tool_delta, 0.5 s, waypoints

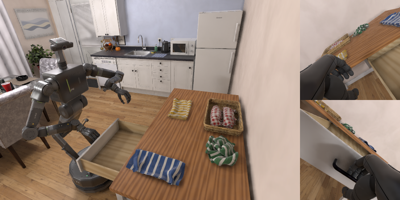R -491 910 1034, 46 87 -19, 80 -50 -34, 29, tips 15 28 124, 21 71 126, 4 72 125, -13 74 122, -27 72 109. L -255 690 1250, 28 94 -21, -87 34 36, 32, tips 15 -24 124, 21 -70 126, 4 -70 125, -12 -71 121, -27 -72 109. Base. Camera 1674, -3 48 88, 100 6 0

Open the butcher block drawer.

R500510481500500498495t500499500i500494499m500493500r500494500l500499500 L500500500501500500499t500500500i500500500m500499500r500501500l500501500 B500500500
